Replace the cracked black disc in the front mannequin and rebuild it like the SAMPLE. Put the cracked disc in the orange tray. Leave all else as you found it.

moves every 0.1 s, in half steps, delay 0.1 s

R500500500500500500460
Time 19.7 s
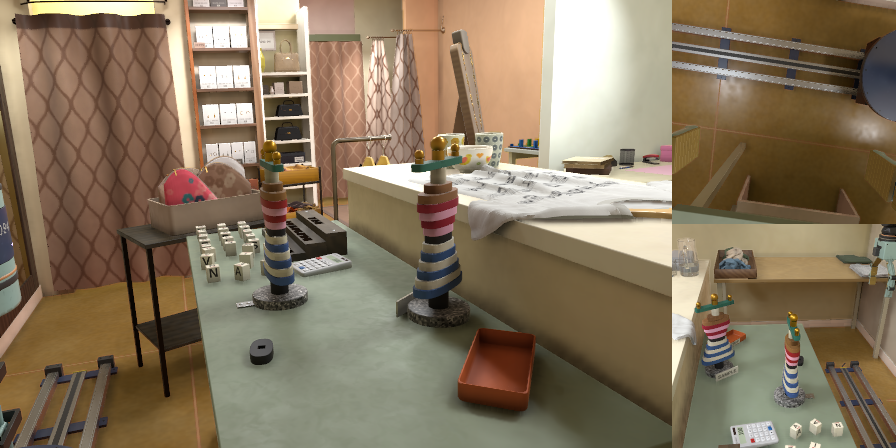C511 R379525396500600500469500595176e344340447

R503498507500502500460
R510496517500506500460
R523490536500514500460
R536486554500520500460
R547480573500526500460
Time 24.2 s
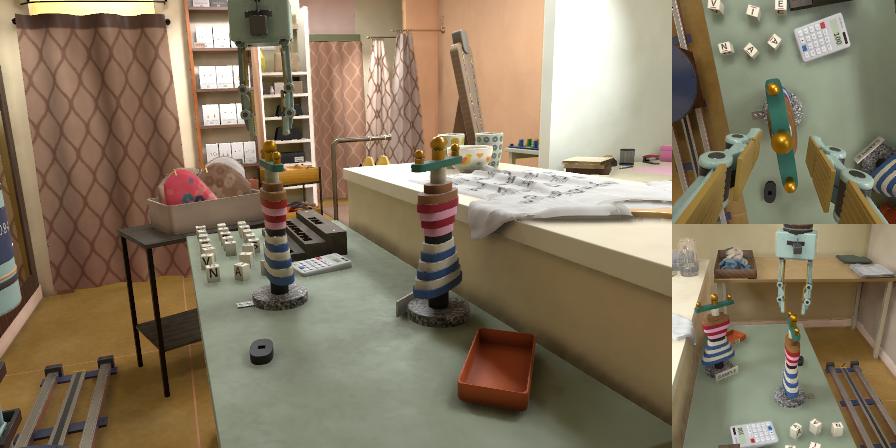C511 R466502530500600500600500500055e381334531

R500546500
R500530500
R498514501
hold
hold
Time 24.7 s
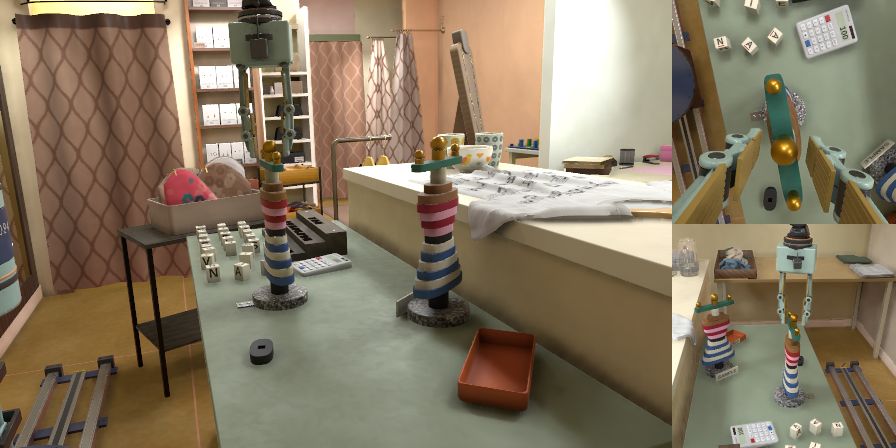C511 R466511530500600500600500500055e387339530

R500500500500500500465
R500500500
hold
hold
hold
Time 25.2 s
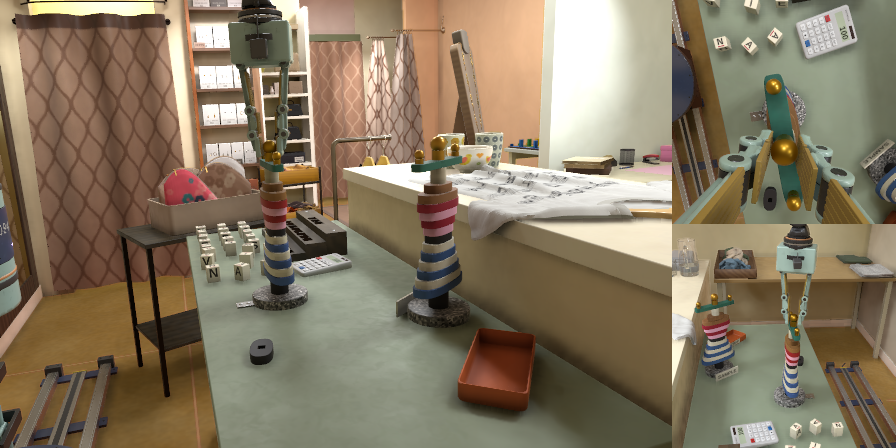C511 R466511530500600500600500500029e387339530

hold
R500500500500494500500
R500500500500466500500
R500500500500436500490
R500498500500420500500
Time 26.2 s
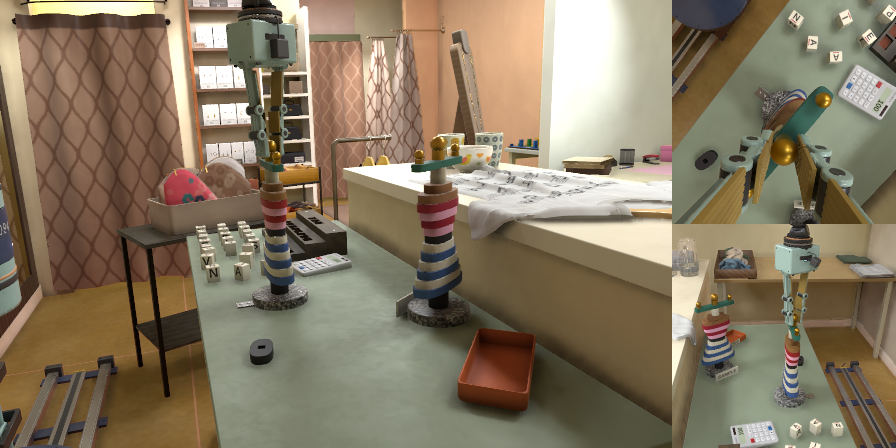C511 R466511530500600500560500580028e387339530

R500498500500420500500
R500498500500422500500
R500496500500422500500
R501496502500420500500
R501496502500420500500
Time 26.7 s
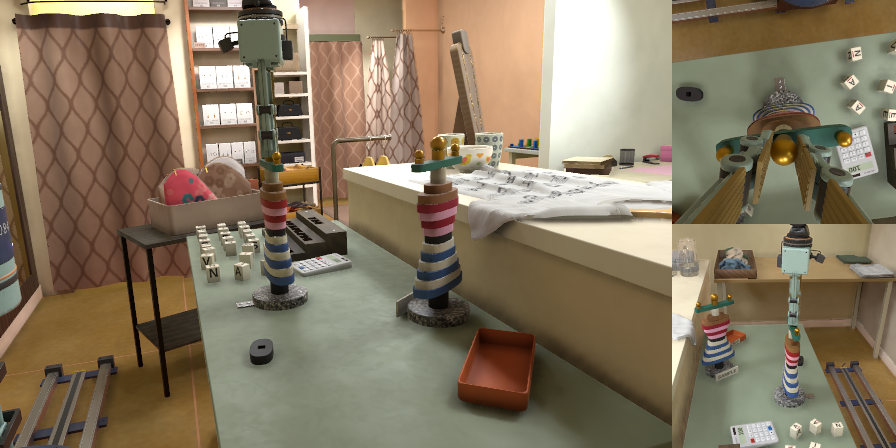C511 R466511530500600500489500599028e387339530

R501496502500420500500
R500496500500420500500
R501496502500420500500
R501496502500420500500
R501496502500420500500
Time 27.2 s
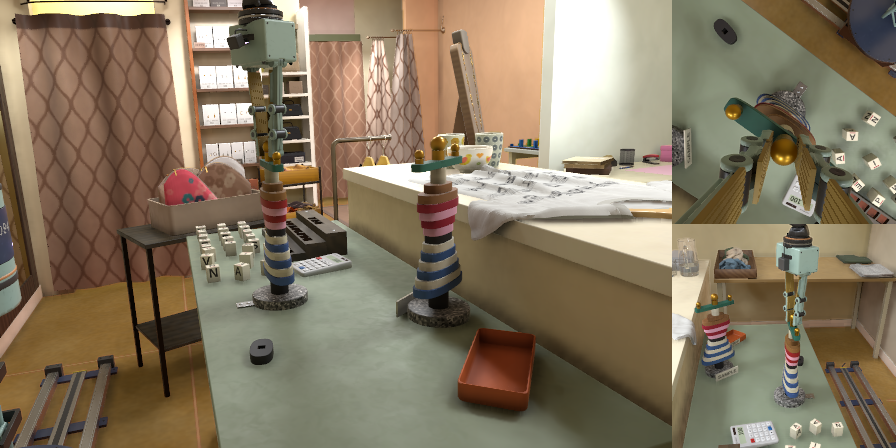C511 R466511530500600500424500565028e387339530

R501494502500420500500
R501494502500420500500
R501494502500420500500
R501494502500420500500
R499494503500420500500
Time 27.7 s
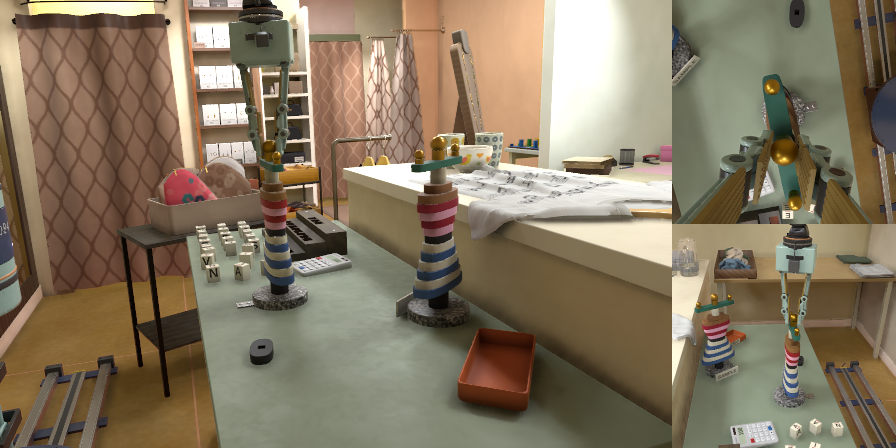C511 R466511530500600500400500495028e387339530

R499494503500420500500
R499494503500420500500
R499494503500422500500
R499492503500420500500
R498492501500420500500
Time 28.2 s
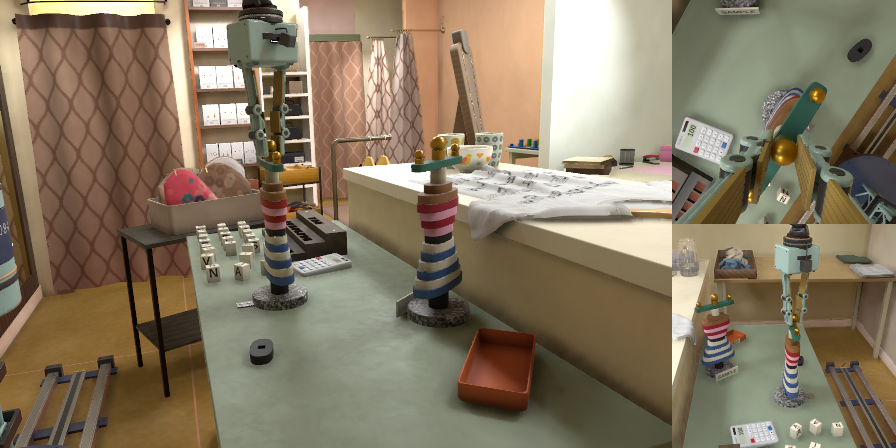C511 R466511530500600500430500428028e387339530

R498492501500420500500
R498492501500434500500
R499492503500464500500
hold
hold
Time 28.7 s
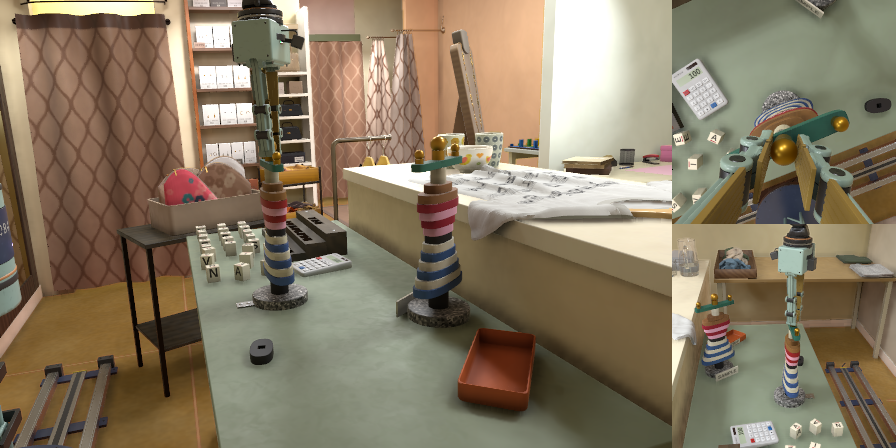C511 R466511530500600500478500403028e386339530

R500500500500500500500
hold
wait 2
R498500501500500500510
R498500501500500500509
hold
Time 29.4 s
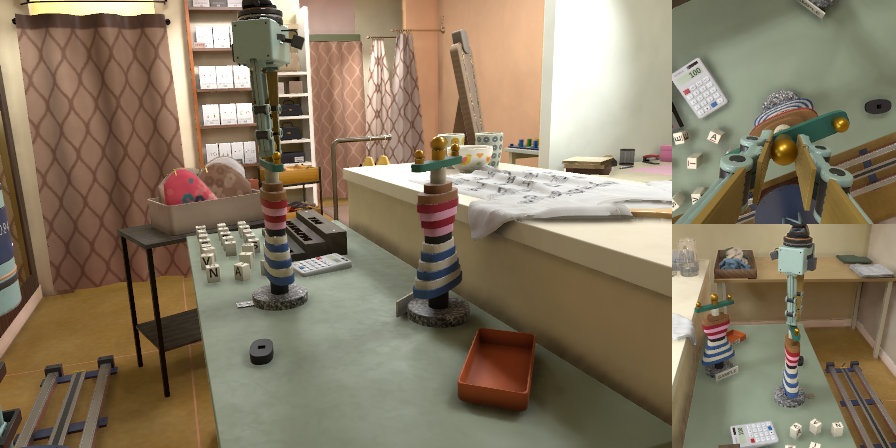C511 R466511530500600500478500402028e386339530

hold
hold
R500498500500524500500
R500496500500556500500
R500494500500576500500
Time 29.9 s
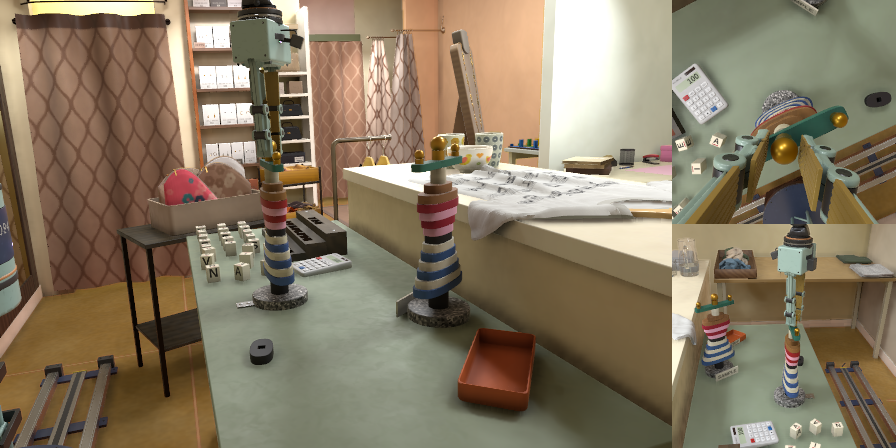C511 R466511530500600500466500406037e386339530

R500496500500582500500
R500500500500582500500
R500502500500580500500
R500502500500580500500
R500500500500582500500
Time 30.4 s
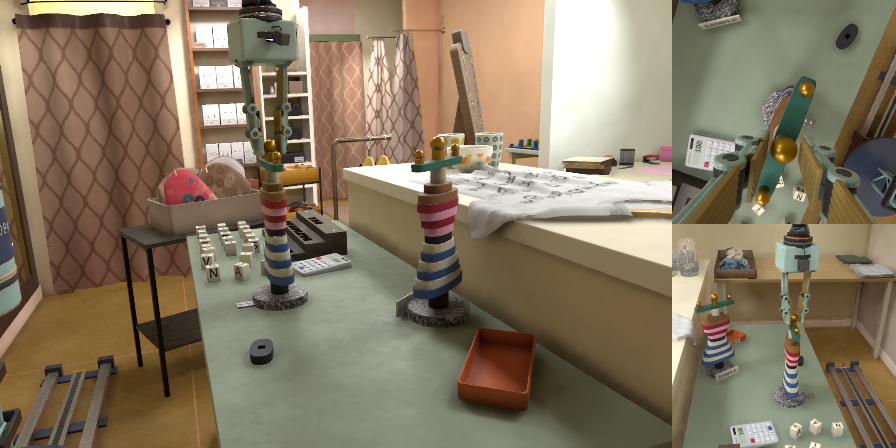C511 R466510530500600500410500456037e386339530

R500500500500582500500
R500500500500582500500
R500500500500582500500
R500500500500580500500
R500500500500580500500
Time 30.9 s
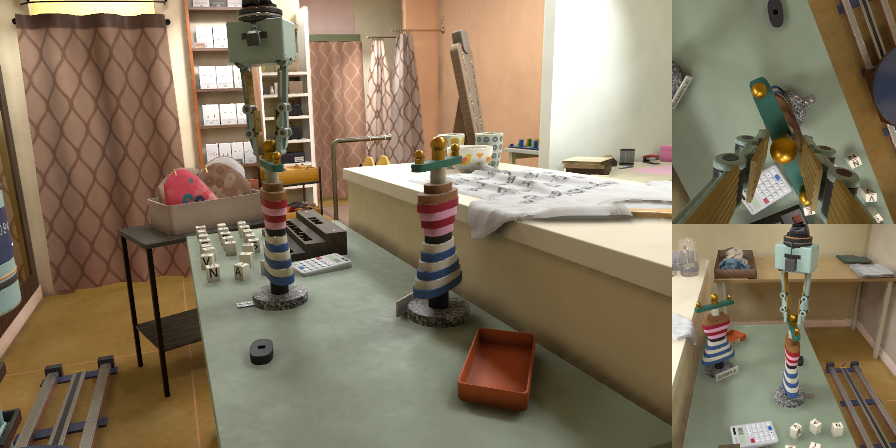C511 R466510530500600500405500531037e386339530

R500500500500582500500
R500500500500582500500
R500502500500582500500
R500502500500580500500
R500500500500580500500
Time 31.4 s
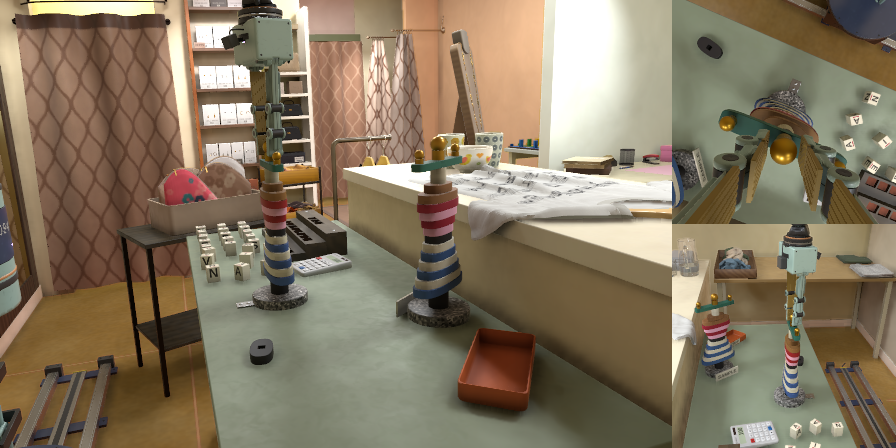C511 R466511530500600500454500589037e386339530

R500500500500582500500
R500500500500582500500
R501502502500582500500
R500500500500580500500
R500500500500582500500
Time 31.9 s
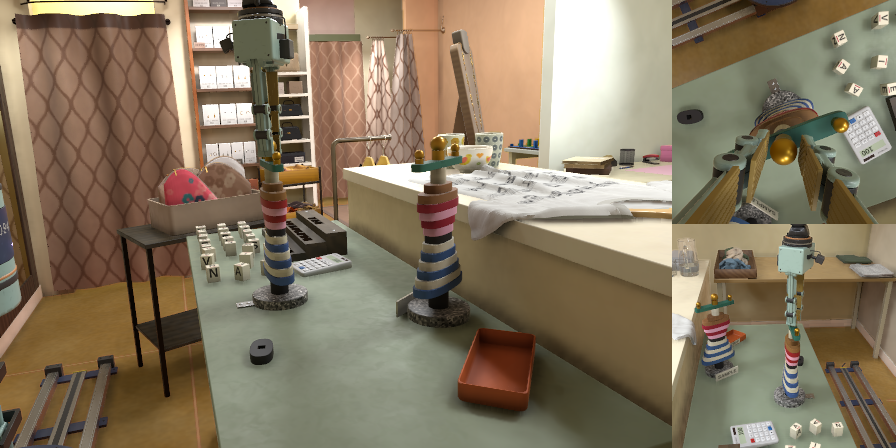C511 R466511530500600500528500596037e386339530

R500500500500582500500
R500500500500582500500
R500500500500580500500
R500500500499580498500
R500502500499582498500
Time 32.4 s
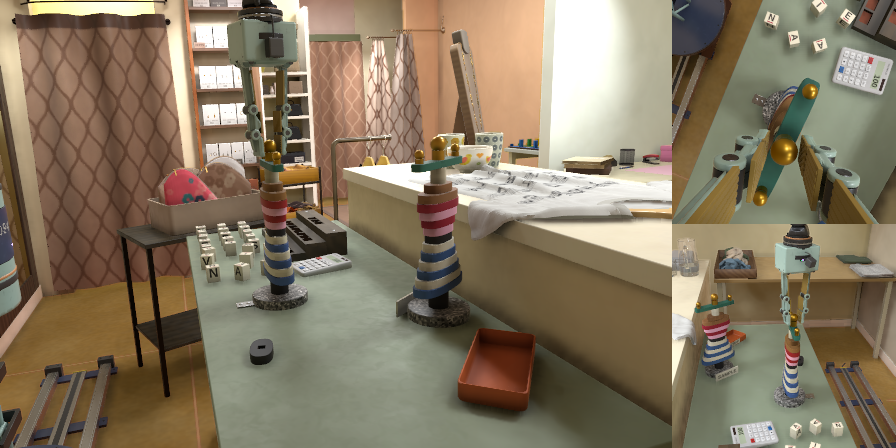C511 R466511530500600500587500549037e387339530

R500500500500582500500
R502500499500580500500
R500500500500580500500
R500502500500582500500
R500502500500582500500
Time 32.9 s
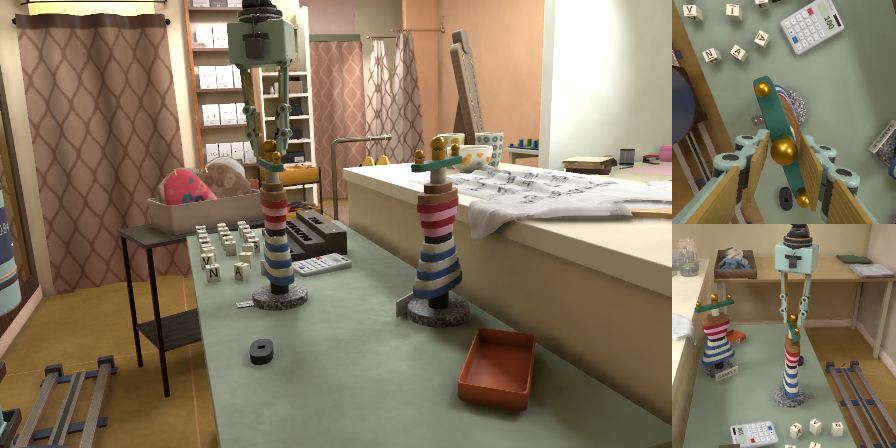C511 R466511530500600500597500475037e386339530

R500500500500580500500
R500498500500552500500
R500500500500520500500
hold
R500500500500500500483
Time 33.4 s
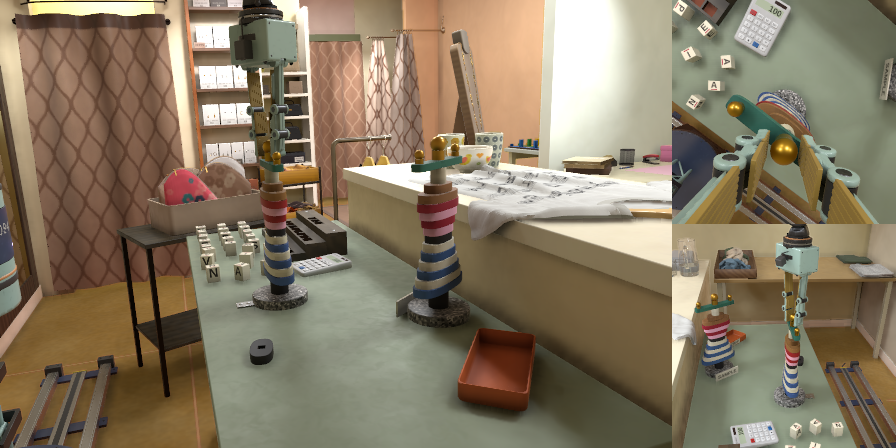C511 R466511530500600500574500433037e387339530

hold
hold
hold
hold
hold
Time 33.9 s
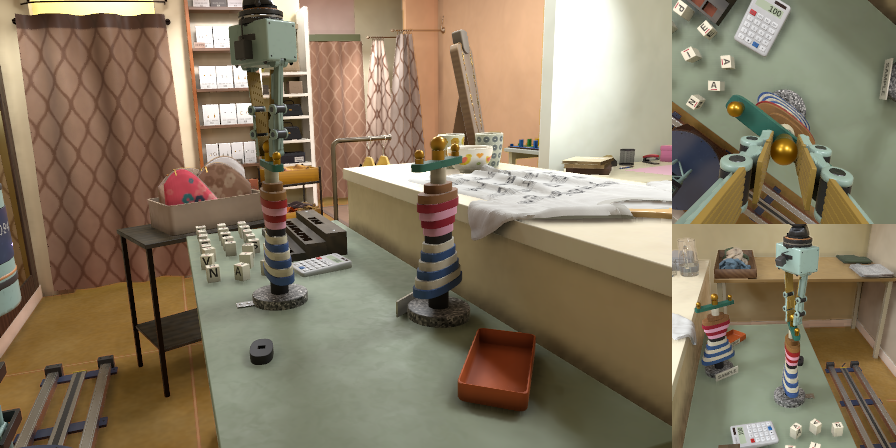C511 R466511530500600500574500433028e387339530

R500500500500498500500
R500500500500472500500
R500500500500438500500
R500500500500422500500
R500500500500420500500
R500500500500420500500
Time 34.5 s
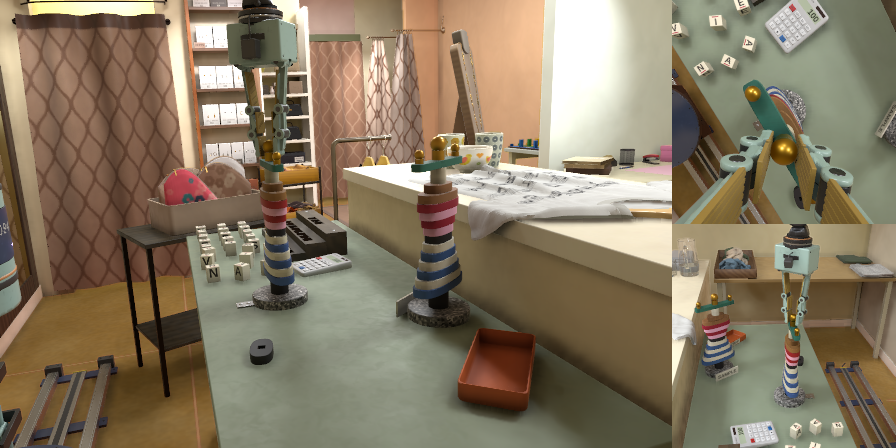C511 R466511530500600500596500472028e387339530

R500498500500418500500
R500498500500418500500
R500498500500418500500
R500498500500418500500
R500498500500418500500
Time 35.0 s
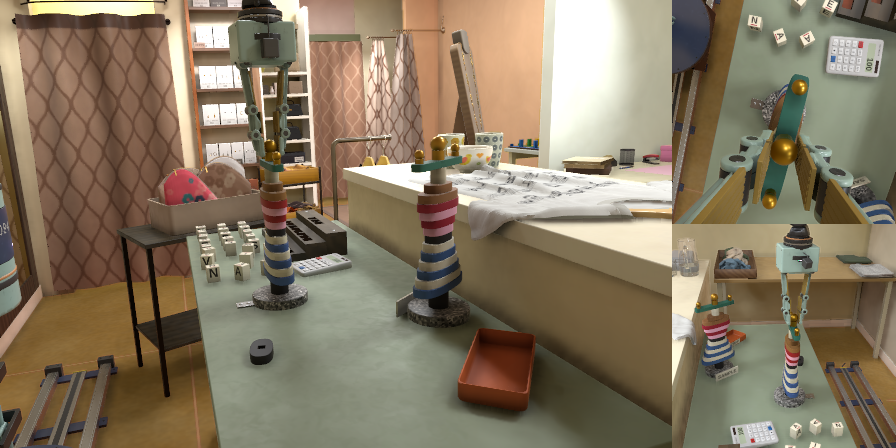C511 R466511530500600500588500548028e386339530

R500498500500420500500
R500498500500420500500
R500498500500418500500
R500498500500418500500
R500498500500420500500
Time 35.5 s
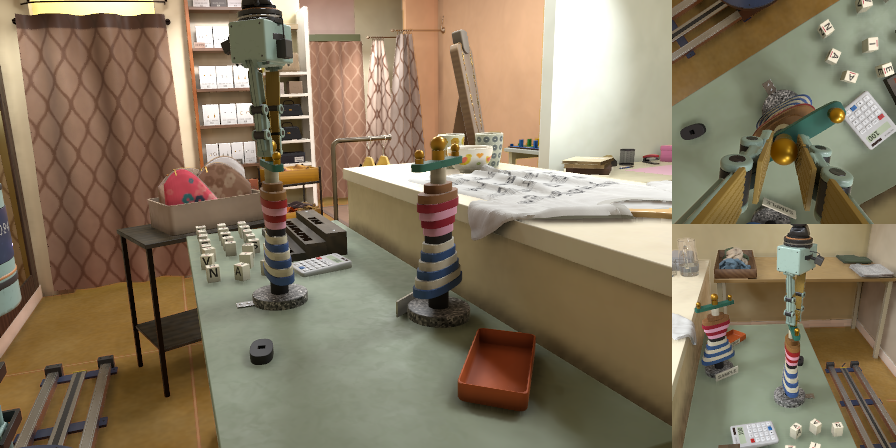C511 R466511530500600500530500595028e386339530

R500496500500420500500
R500496500500418500500
R500496500500418500500
R500496500500418500500
R500496500498418501500
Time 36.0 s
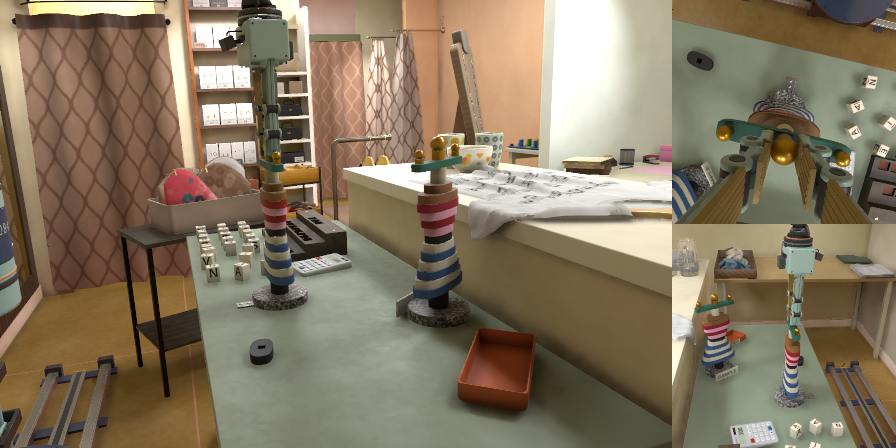C511 R466511530500600500455500589028e386339530

R500496500498420501500
R500496500500418500500
R500496500500418500500
R500496500500418500500
R500494500500418500500
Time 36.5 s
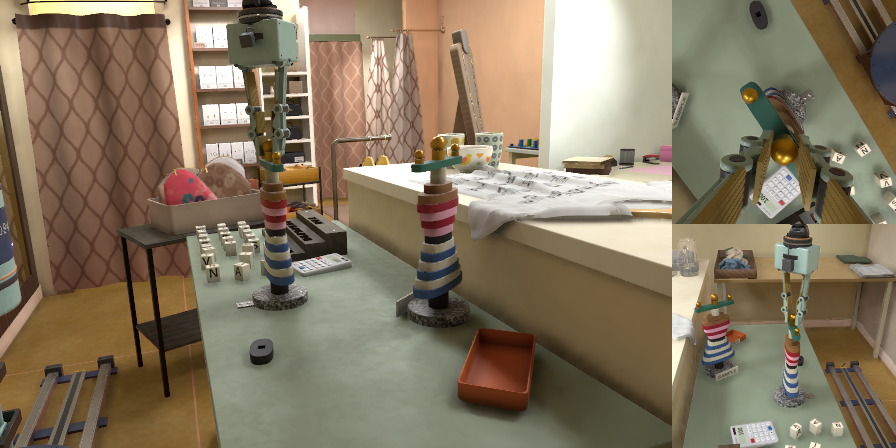C511 R466511530500600500406500533028e387339530

R500494500500420500500
R500494500500420500500
R500494500500418500500
R500494500500418500500
R500494500500418500500
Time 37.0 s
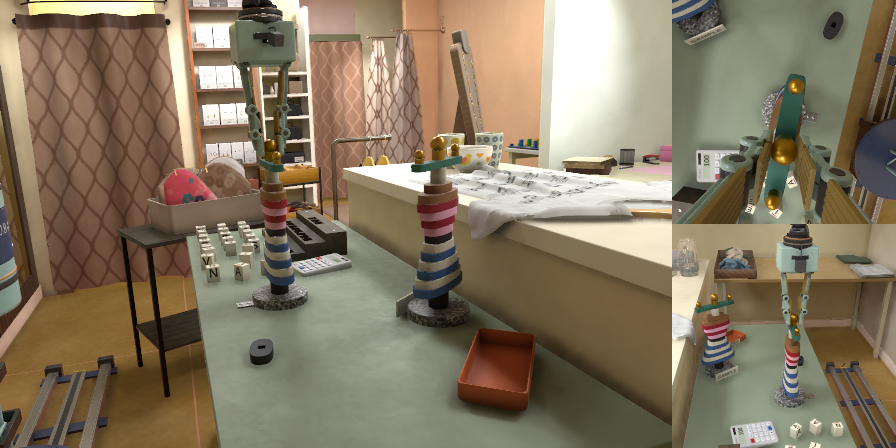C511 R466511530500600500409500458028e386339530

R500494500500418500500
R500494500500418500500
R500494500500418500500
R500494500500424500500
R500494500500454500500
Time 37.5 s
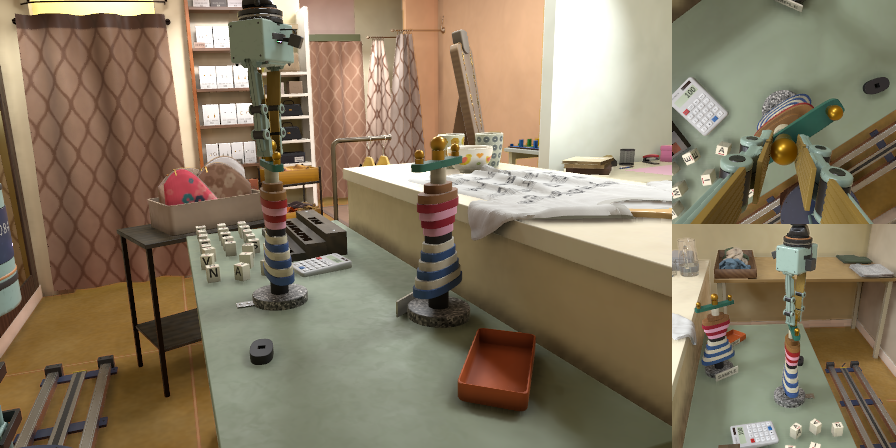C511 R466511530500600500464500407028e386339530

R500494500500484500500
hold
hold
R500500500
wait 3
R500500500500500500510
R500500500500500500509
hold
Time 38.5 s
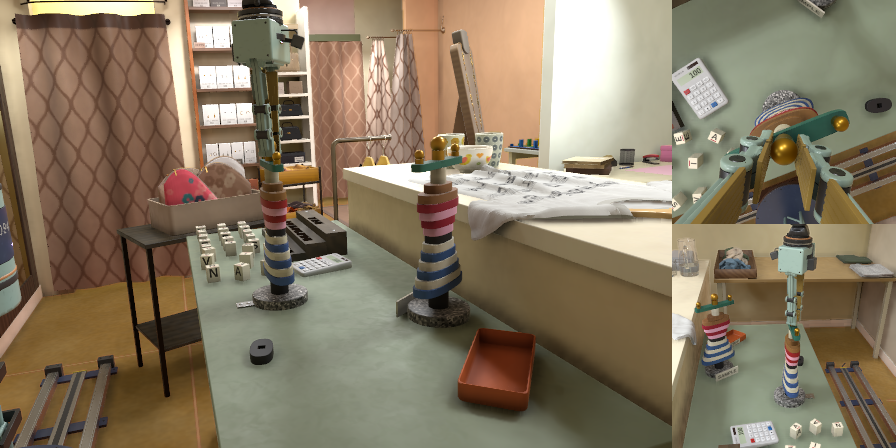C511 R466511530500600500478500403028e386339530

hold
R500500500500502500500
R500498500500528500500
R500496500500558500500
R500496500500574500500
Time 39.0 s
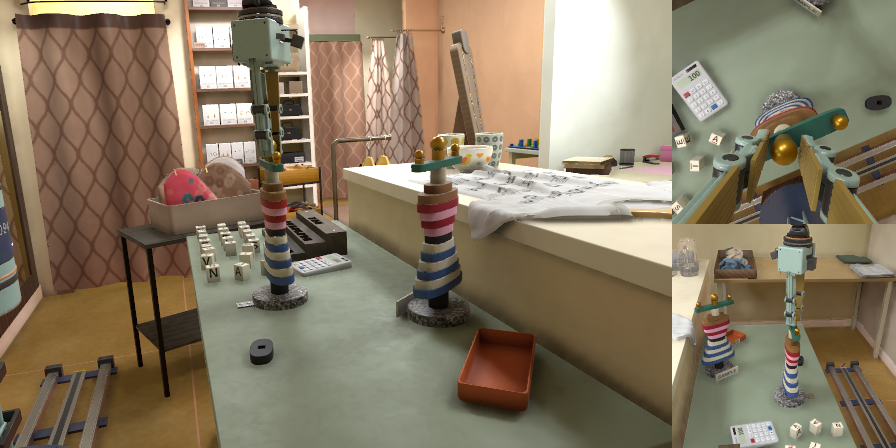C511 R466511530500600500470500405037e386339530

R500498500500580500500
R500500500500582500500
R498500501500582500500
R498500501500582500500
R500500500500582500500
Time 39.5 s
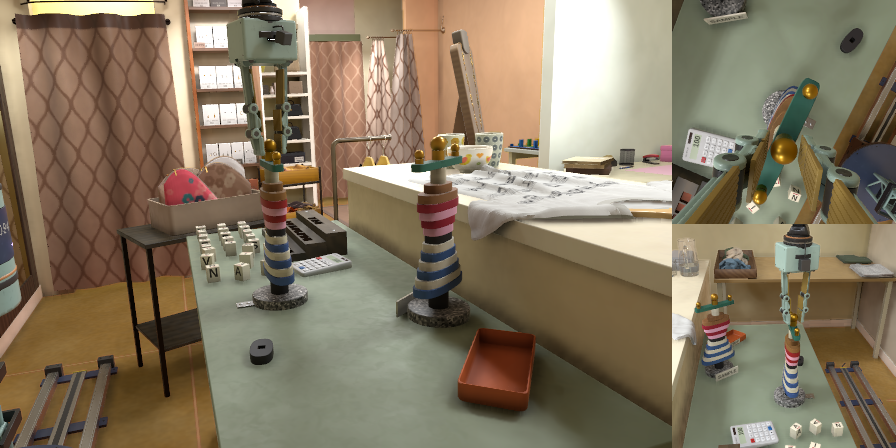C511 R466510530500600500413500450037e386339530

R500500500500580500500
R500500500500580500500
R500500500500580500500
R500502500500582500500
R500502500500582500500
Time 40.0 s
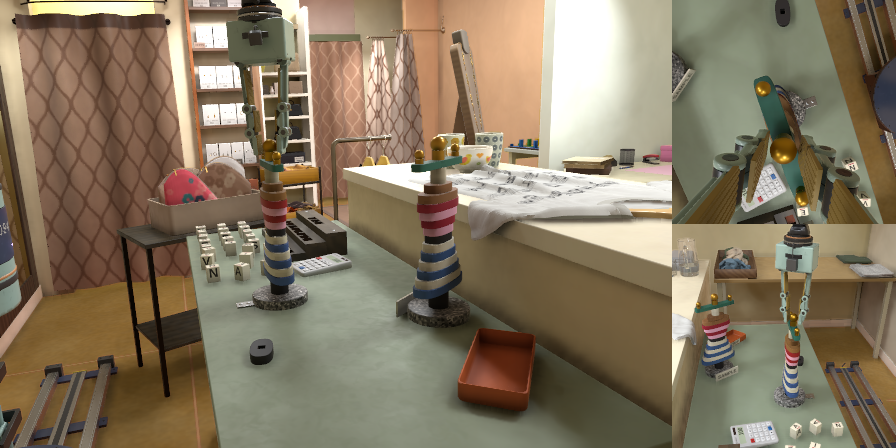C511 R466510530500600500403500524037e386338530

R500500500500582500500
R500500500500582500500
R500500500500582500500
R500500500500580500500
R500500500500580500500
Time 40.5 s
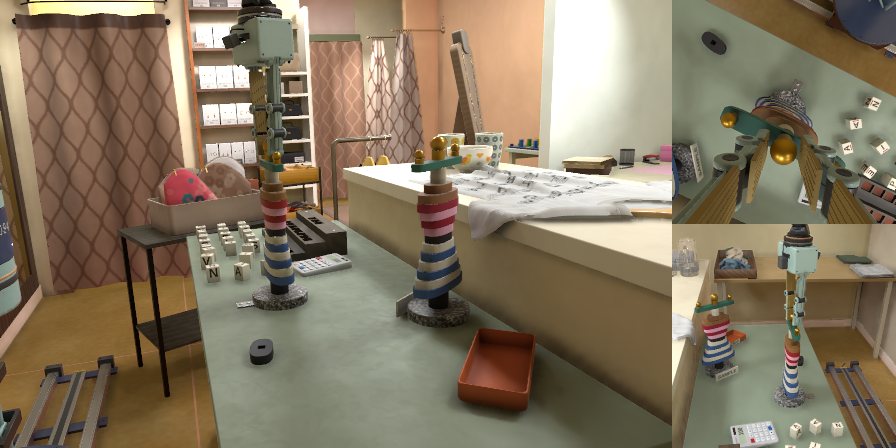C511 R466511530500600500448500586037e386339530

R500500500500580500500
R500502500500582500500
R500500500500582500500
R500500500500582500500
R500500500500580500500
